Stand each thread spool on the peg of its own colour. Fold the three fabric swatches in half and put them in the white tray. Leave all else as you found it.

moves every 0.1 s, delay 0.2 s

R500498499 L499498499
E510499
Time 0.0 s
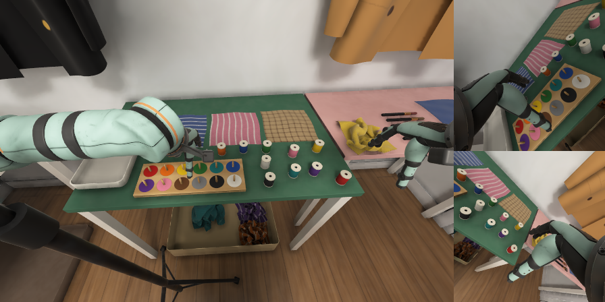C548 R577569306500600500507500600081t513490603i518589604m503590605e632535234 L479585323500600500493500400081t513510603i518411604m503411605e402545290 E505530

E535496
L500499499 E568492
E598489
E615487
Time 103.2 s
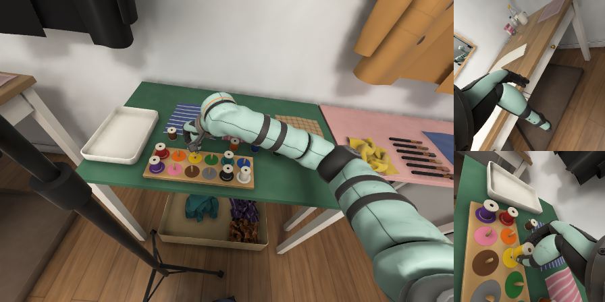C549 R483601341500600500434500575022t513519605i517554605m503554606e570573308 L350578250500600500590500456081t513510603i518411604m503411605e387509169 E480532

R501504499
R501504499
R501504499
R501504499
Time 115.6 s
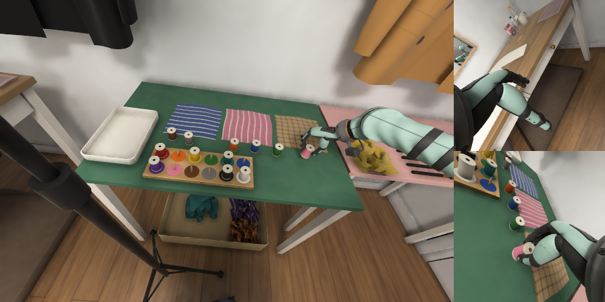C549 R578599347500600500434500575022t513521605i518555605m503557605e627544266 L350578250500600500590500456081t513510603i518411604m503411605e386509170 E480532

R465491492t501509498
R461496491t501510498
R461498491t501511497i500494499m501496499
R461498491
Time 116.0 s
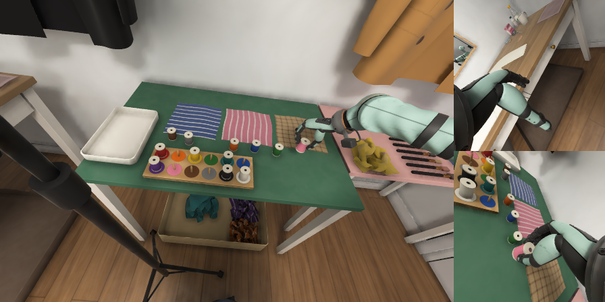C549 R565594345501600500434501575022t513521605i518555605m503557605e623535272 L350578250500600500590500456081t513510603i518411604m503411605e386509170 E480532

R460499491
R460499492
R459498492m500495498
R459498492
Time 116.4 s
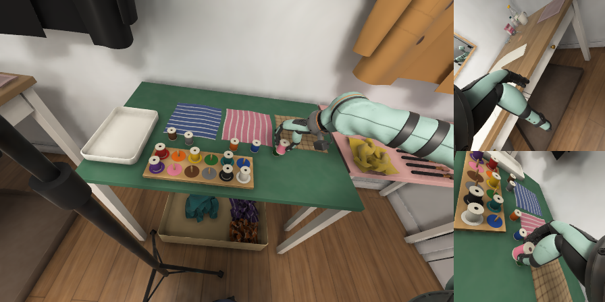C549 R547594342500600500434500575022t513522604i518555605m504557605e620546280 L350578250500600500590500456081t513510603i518411604m503411605e386509170 E480532

R460498492
R460498491
R460498491
R460499492
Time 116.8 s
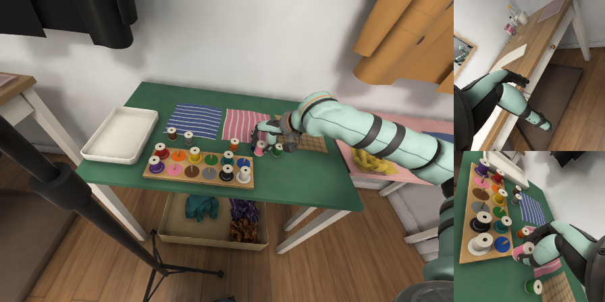C549 R531594339501600500434500575022t513522604i518555605m504557605e613554288 L350578250500600500590500456081t513510603i518411604m503411605e386509170 E480532

R460499492
R461498492
R461498491
R461499491
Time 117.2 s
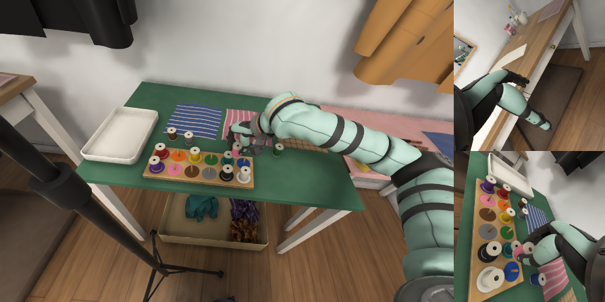C549 R513594336501600500434500575022t513522604i518555605m504557605e600561299 L350578250500600500590500456081t513510603i518411604m503411605e386509170 E480532

R460499492
R461499492
R462499492t502511497e461509510
R464498492
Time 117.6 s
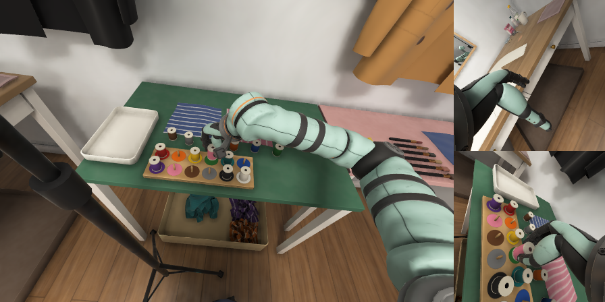C549 R493594332501600500434501575022t513522604i518555605m504557605e579566308 L350578250500600500590500456081t513510603i518411604m503411605e387509169 E480532

R468498493
R472499494t501509498m500496499
R476500494t501507499i499496499m500497499
R481502495
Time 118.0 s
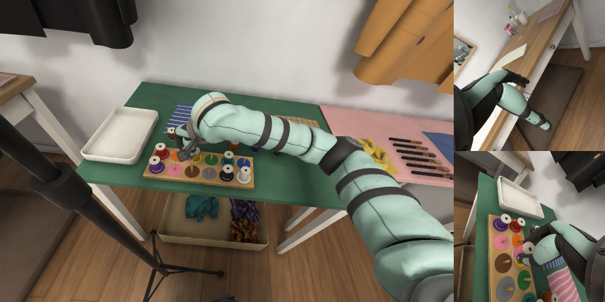C549 R477594329501600500434501575022t514522604i518555605m504557605e564567311 L350578250500600500590500456081t513510603i518411604m503411605e387509169 E480532

R488505497
R494507498
R498506499
R500504499
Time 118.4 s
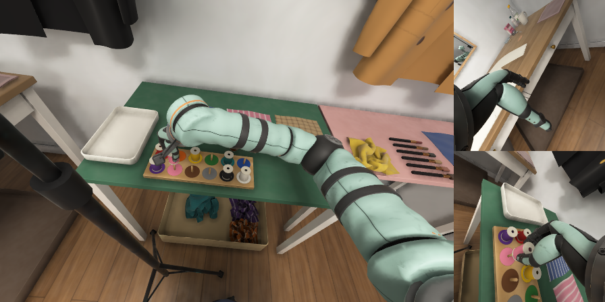C549 R470596328500600500434501575022t514521605i517555605m503557605e558568311 L350578250500600500590500456081t513510603i518411604m503411605e387509169 E480532

hold
hold
hold
hold
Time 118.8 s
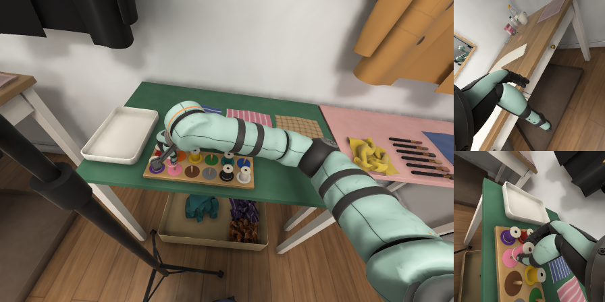C549 R469598327500600500434500575022t514521605i517555605m503557605e558570311 L350578250500600500590500456081t513510603i518411604m503411605e387509169 E480532

Rt500508498
R502499500
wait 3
R502499500
R502502501
R501503501
R501504500
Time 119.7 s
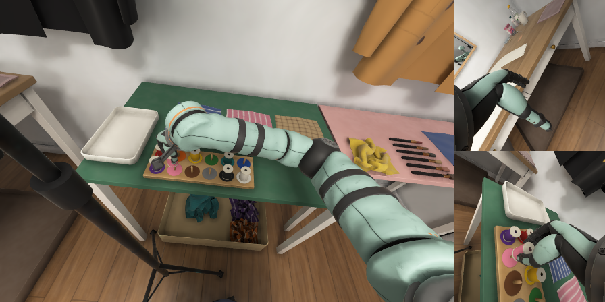C549 R469598328500600500434500575022t514521605i517555605m503557605e558570311 L350578250500600500590500456081t513510603i518411604m503411605e387509169 E480532

R501504499
R501504499
R501504499t499508498
R501504499
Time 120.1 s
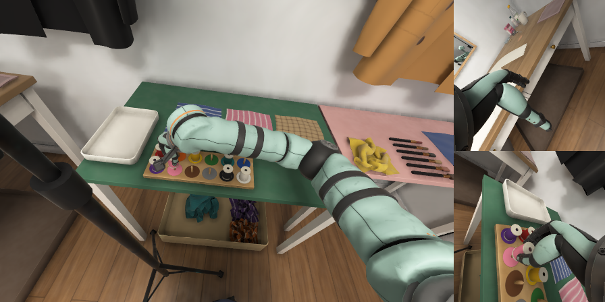C549 R469601328500600500434500575022t514521605i517555605m503557605e558572310 L350578250500600500590500456081t513510603i518411604m503411605e387509169 E480532

R501504499
R501504499
R501504500
R502504500
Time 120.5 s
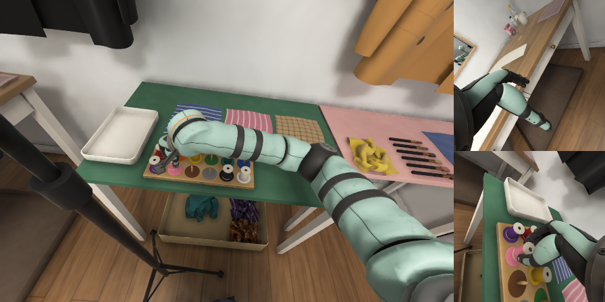C549 R469604328500600500434500575022t513521604i517555605m503557605e559573310 L350578250500600500590500456081t513510603i518411604m503411605e387509169 E480532

R502504499
R501503499
R501502499
R501502499
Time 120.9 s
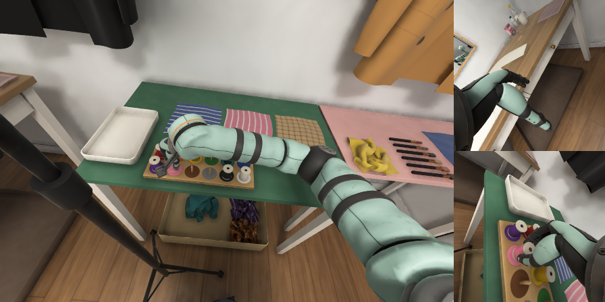C549 R469606328500600500434500575022t513521604i517555605m503557605e559574309 L350578250500600500590500456081t513510603i518411604m503411605e387509169 E480532

R501502500
hold
hold
R501498499
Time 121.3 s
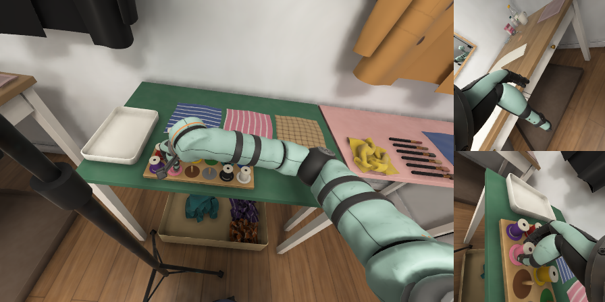C549 R469608328500600500434500575022t512521604i517555605m503557605e559575309 L350578250500600500590500456081t513510603i518411604m503411605e387509169 E480532

hold
Rt501504499i500498499m500498499
Rt500501500i500499500m500499500
Rt500499500i500501500m500501500
Rt500499500i500502500m500502500
Rt500498500i500503500m500503500
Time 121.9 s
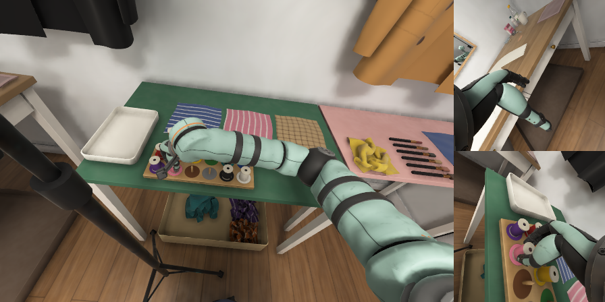C549 R469608328500600500434500575024t513520605i517556606m503558605e559575309 L350578250500600500590500456081t513510603i518411604m503411605e387509169 E480532

Rt500497500i500503500m500503500
Rt500493500i500509500m500508500
Rt500490500i500511500m500510500
Rm500508500
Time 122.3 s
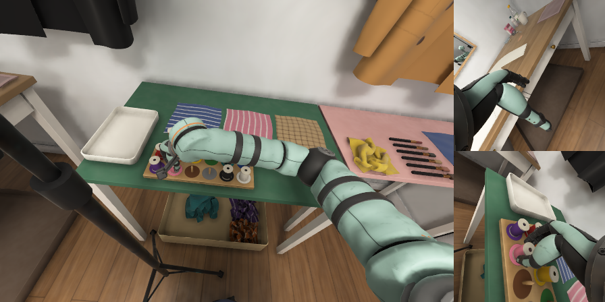C549 R469608328500600500434500575029t512518605i518559606m503561605e559575309 L350578250500600500590500456081t513510603i518411604m503411605e387509169 E480532

hold
hold
hold
hold
hold
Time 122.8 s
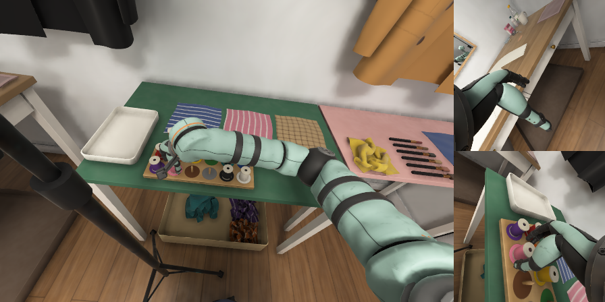C549 R469608328500600500434500575048t512509605i518569605m503570605e559575309 L350578250500600500590500456081t513510603i518411604m503411605e387509169 E480532

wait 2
R501497499
R501495499
R501493500
R501490500
R501488499
R501487499
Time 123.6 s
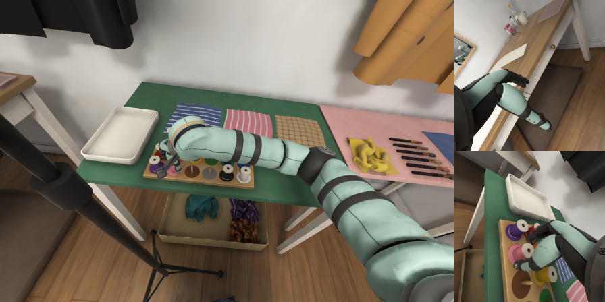C549 R469606328500600500434500575048t512509605i518569605m503570605e559575309 L350578250500600500590500456081t513510603i518411604m503411605e387509169 E480532

R501487499
R501488499
R501491499
hold
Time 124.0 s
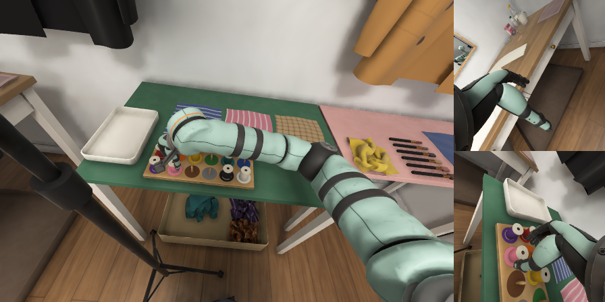C549 R469601328500600500434500575048t512509605i518569605m503570605e558571310 L350578250500600500590500456081t513510603i518411604m503411605e387509169 E480532

hold
hold
R503498500
R506497501
R510497502
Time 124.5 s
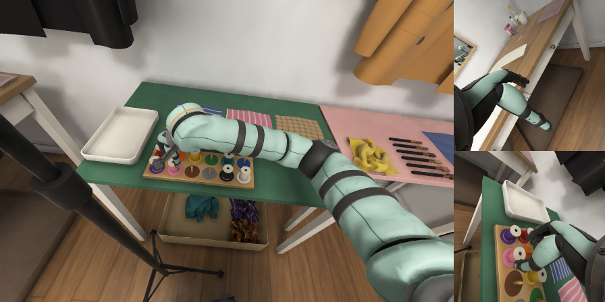C549 R469599328500600500434500575048t512509605i518569605m503570605e558571311 L350578250500600500590500456081t513510603i518411604m503411605e387509169 E480532

R515496503
R519496505
R523495506
R528495508
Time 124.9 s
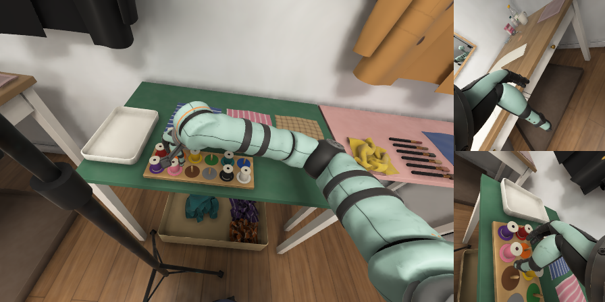C549 R474598329500600500434500575048t512509605i518569605m503570605e564570310 L350578250500600500590500456081t513510603i518411604m503411605e387509169 E480532

R533496509
R537496511
R540497512
R542498512
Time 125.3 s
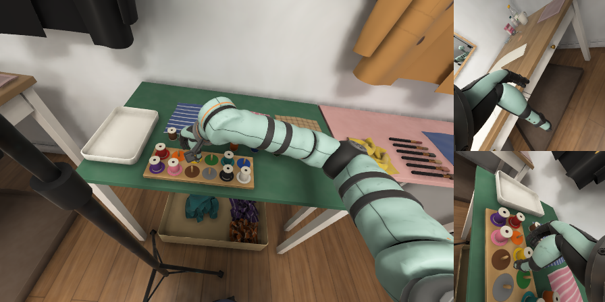C549 R485597333500600500434500575048t512509605i518569605m503570605e574569309 L350578250500600500590500456081t513510603i518411604m503411605e387509169 E480532

R543499512
R543499512
R542499513
R542499513
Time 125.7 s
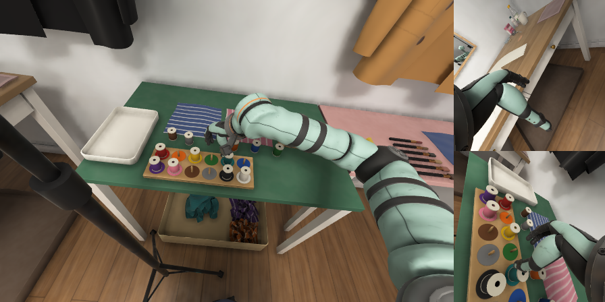C549 R503597338500600500434500575048t512509605i518569605m503570605e590566304 L350578250500600500590500456081t513510603i518411604m503411605e387509169 E480532

R543499513e527492482
R543498512e525492481
R542498512
R542499512
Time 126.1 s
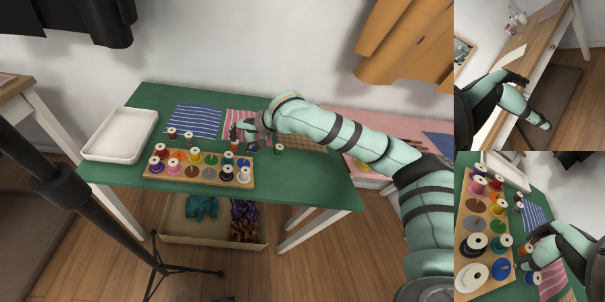C549 R524597345500600500434500575048t512509605i518569605m503570605e607560293 L350578250500600500590500456081t513510603i518411604m503411605e387509169 E480532

R540501511
R537502511
R533505510
R528507508
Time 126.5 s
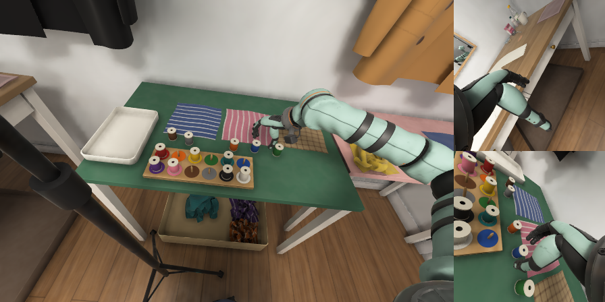C549 R542597351500600500434500575048t512509605i518569605m503570605e615554286 L350578250500600500590500456081t513510603i518411604m503411605e386509170 E480532

R523508506
R518507504
R513507503
R509505502
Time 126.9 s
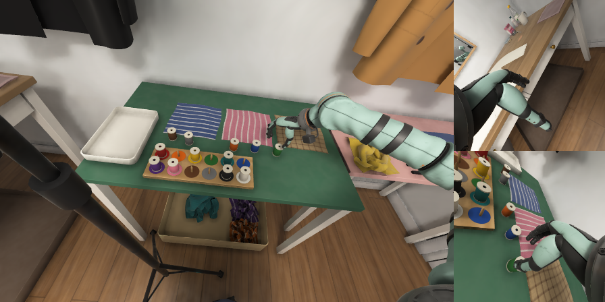C549 R553601354500600500434500575048t512509605i518569605m503570605e618553282 L350578250500600500590500456081t513510603i518411604m503411605e386509170 E480532

R505502500
hold
R501499499
hold
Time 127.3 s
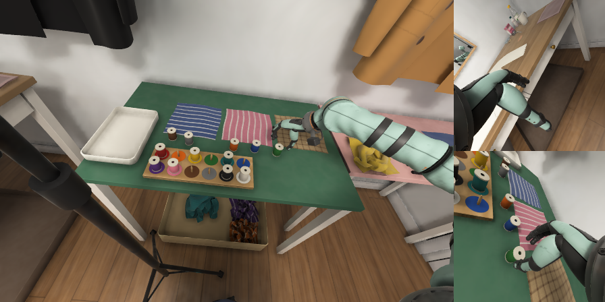C549 R556603355500600500434500575048t512509605i518569605m503570605e618554281 L350578250500600500590500456081t513510603i518411604m503411605e386509170 E480532

hold
hold
hold
R499498499
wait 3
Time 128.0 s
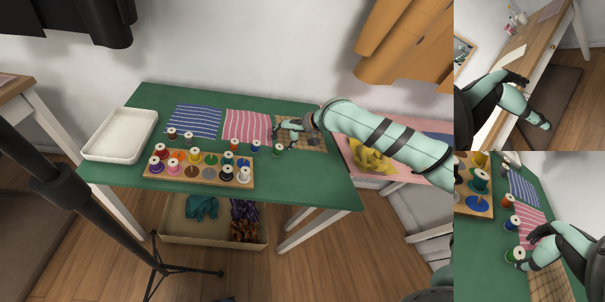C549 R556603355500600500434500575048t512509605i518569605m503570605e618554281 L350578250500600500590500456081t513510603i518411604m503411605e386509170 E480532

R501502499
R501506500
R500508500
R500509499
R501509499
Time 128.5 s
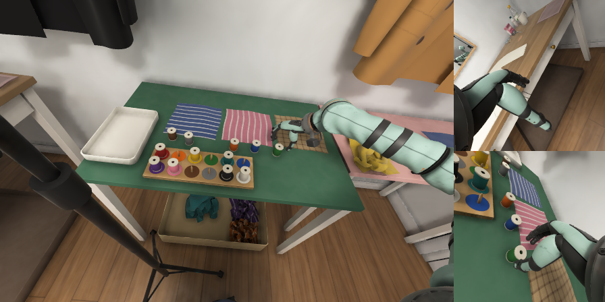C549 R556605355500600500434500575048t512509605i518569605m503570605e618555281 L350578250500600500590500456081t513510603i518411604m503411605e386509170 E480532

R501508499
R500507499
R500506499
hold
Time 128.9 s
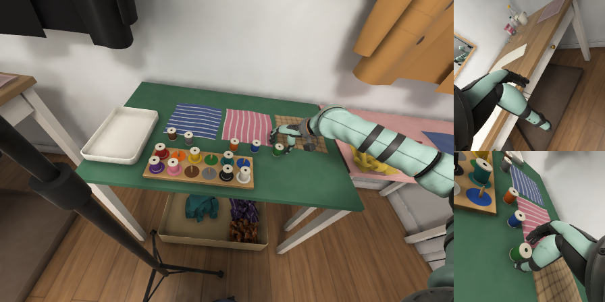C549 R557610355500600500434500575048t512509605i518569605m503570605e618557281 L350578250500600500590500456081t513510603i518411604m503411605e386509170 E480532

hold
hold
Rt500506500i500495500m500495500
hold
Ri500495500m500495500
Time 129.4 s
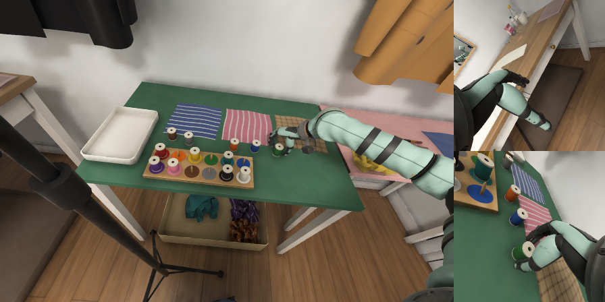C549 R556611355500600500434500575048t512509605i518569605m503570605e618559281 L350578250500600500590500456081t513510603i518411604m503411605e386509170 E480532

Rt500505500i500495500m500495500
Rt500504500i500495500m500495500
Rt500504500i500494500m500495500
Rt500504500i500494500m500495500
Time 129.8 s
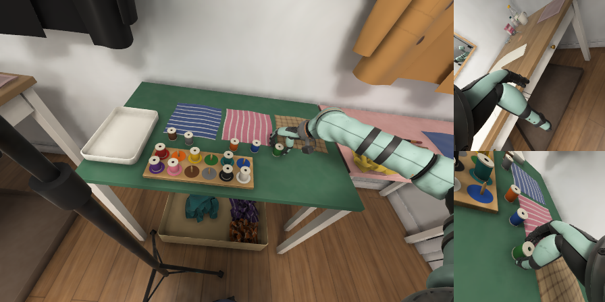C549 R556611355500600500434500575035t512516605i517563606m503563605e618559281 L350578250500600500590500456081t513510603i518411604m503411605e386509170 E480532

Rt500505500i500494500m500495500
Rt500505500i500494500m500495500
Rt500500499i500499500m500495500
Rt500503499i500497499m500499500
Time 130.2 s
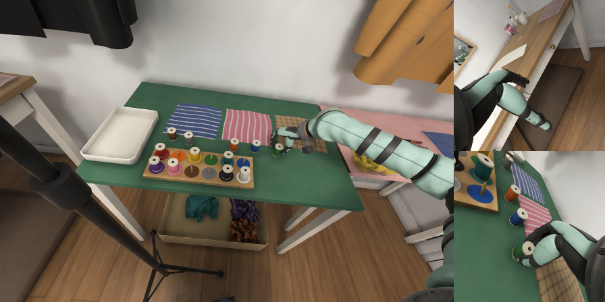C549 R556611355500600500434500575025t513519605i518557606m503557605e618559281 L350578250500600500590500456081t513510603i518411604m503411605e386509170 E480532

Rt501508498i500495498m500499499
Rt501513498i500493498m500499499
hold
Rm500497499
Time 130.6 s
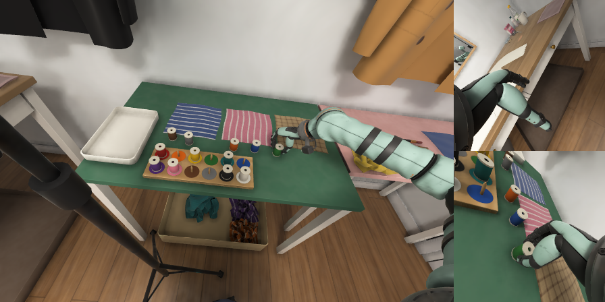C549 R556611355500600500434500575024t513519604i518555605m503556605e618559281 L350578250500600500590500456081t513510603i518411604m503411605e386509170 E480532

Ri499492498
hold
hold
R500497499t501511497m501497499
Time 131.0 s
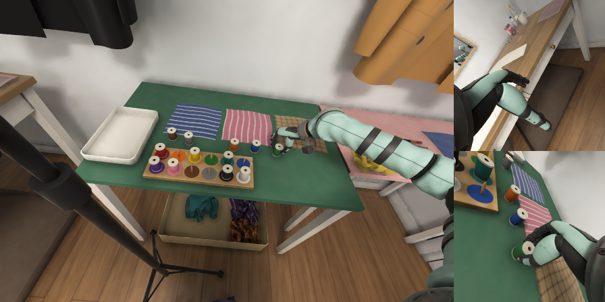C549 R556611355500600500434500575023t513521605i517556605m503556605e618559281 L350578250500600500590500456081t513510603i518411604m503411605e386509170 E480532

R500494499
R501490499
R501487499
R500483499
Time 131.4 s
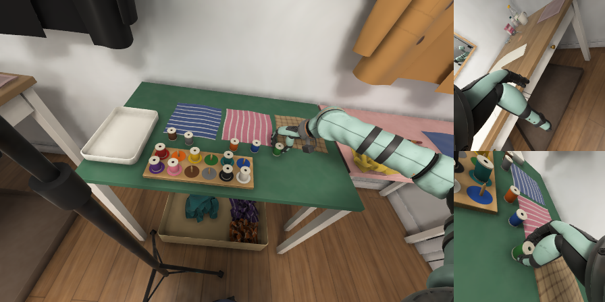C549 R556610355500600500434500575023t513521604i517556606m504556605e618557281 L350578250500600500590500456081t513510603i518411604m503411605e386509170 E480532

R500479499
R500475499
R498473499
R489476496
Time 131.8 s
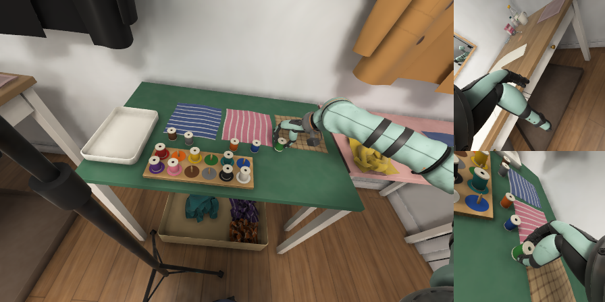C549 R556603355500600500434500575023t513521604i517556606m504556605e618554281 L350578250500600500590500456081t513510603i518411604m503411605e386509170 E480532

R478481493
R469489491
R463496490
R462498489
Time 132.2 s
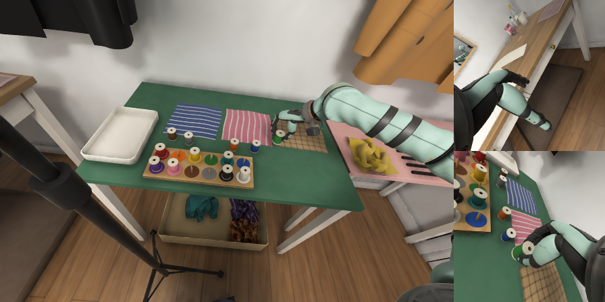C549 R547594353500600500434500575023t513521604i517556606m504556605e616551285 L350578250500600500590500456081t513510603i518411604m503411605e386509170 E480532

R462499489
R462499489
R461498489
R461499489
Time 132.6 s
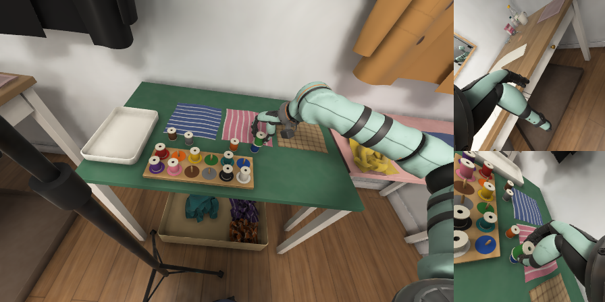C549 R532594349500600500434500575023t513521604i517556606m504556605e611555290 L350578250500600500590500456081t513510603i518411604m503411605e386509170 E480532

R462499489
R464498489
R466498490
R470499491
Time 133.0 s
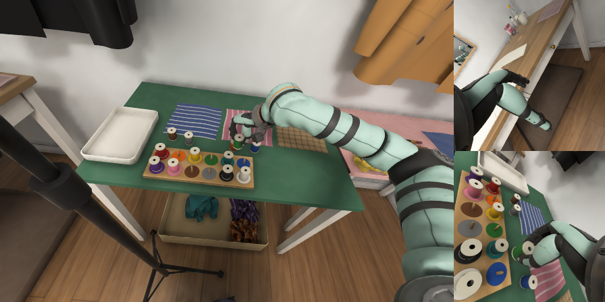C549 R515594345500600500434500575023t513521604i517556606m504556605e600560299 L350578250500600500590500456081t513510603i518411604m503411605e386509170 E480532

R473499492
R477501493
R482503494
R489505496
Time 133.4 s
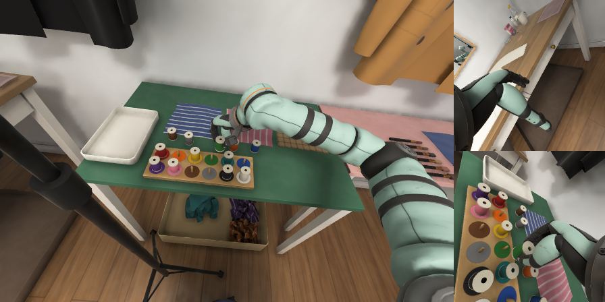C549 R501594341500600500434500575023t513521604i517556606m504556605e587564306 L350578250500600500590500456081t513510603i518411604m503411605e387509169 E480532

R495507498
R498507498
R500504499
hold
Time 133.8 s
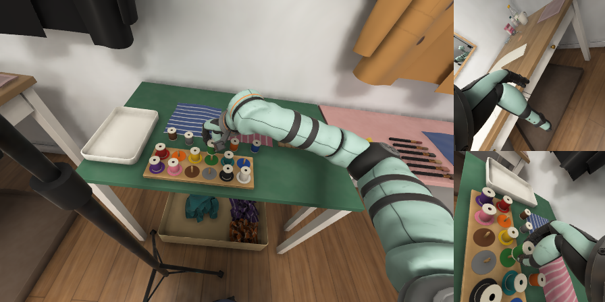C549 R497597340500600500434500575023t513521604i517556606m504556605e585566306 L350578250500600500590500456081t513510603i518411604m503411605e387509169 E480532

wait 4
R502499500
hold
hold
R501498499
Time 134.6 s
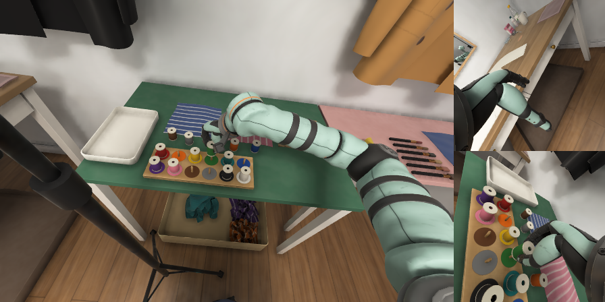C549 R497598340500600500434500575023t513521604i517556606m504556605e585567306 L350578250500600500590500456081t513510603i518411604m503411605e387509169 E480532

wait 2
R501501499
R501503500
R501504500
R501504499
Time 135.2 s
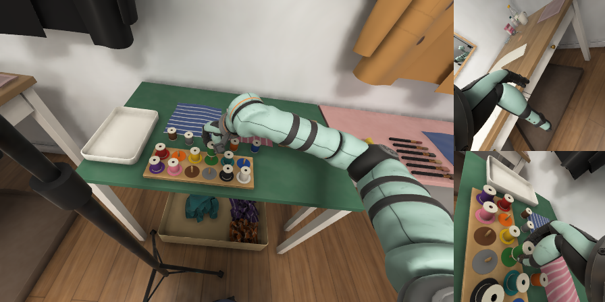C549 R497599340500600500434500575023t513521604i517556606m504556605e585567306 L350578250500600500590500456081t513510603i518411604m503411605e387509169 E480532

R501504499
R501504499
R501504499
R501504499
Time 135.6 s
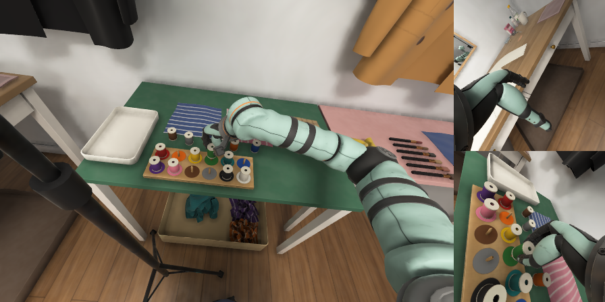C549 R497601340500600500434500575023t513521604i517556606m504556605e585568306 L350578250500600500590500456081t513510603i518411604m503411605e387509169 E480532

R501504499
R500504499
R500504499
R501504499
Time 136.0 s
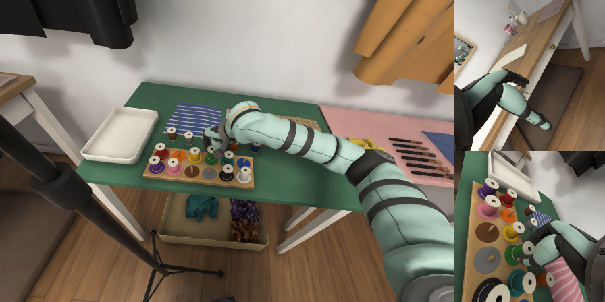C549 R497604340500600500434500575023t513521604i517556606m504556605e585570305 L350578250500600500590500456081t513510603i518411604m503411605e387509169 E480532

R501504499
R501503499
R501503499
R501503499
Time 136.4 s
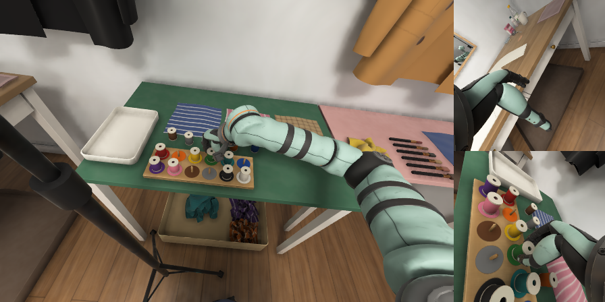C549 R497607340500600500434500575023t513521604i517556606m504556605e585571304 L350578250500600500590500456081t513510603i518411604m503411605e387509169 E480532

hold
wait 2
Rt501505499i500496499m500498499
Rt501500500i500499500m500499500
Rt500499500i500501500m500501500
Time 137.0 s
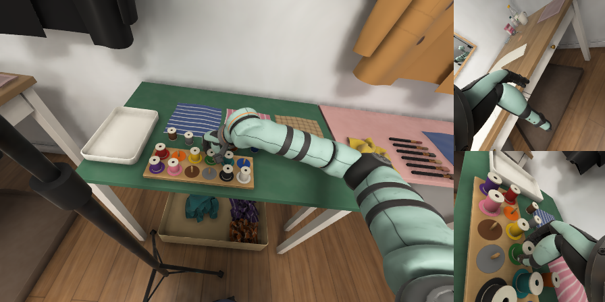C549 R497608340500600500434500575023t512521604i517556606m504556605e585572304 L350578250500600500590500456081t513510603i518411604m503411605e387509169 E480532

Rt500498500i500502500m500502500
Rt500498500i500502500m500503500
Rt500497500i500503500m500503500
Rt500492500i500509500m500508500
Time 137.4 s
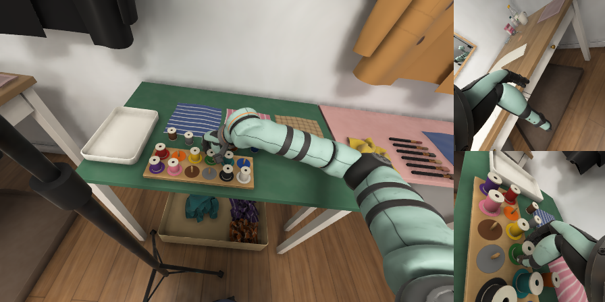C549 R497608340500600500434500575027t512518604i518558606m503558605e585572304 L350578250500600500590500456081t513510603i518411604m503411605e387509169 E480532

Rt500491500i500511500m500510500
hold
hold
hold
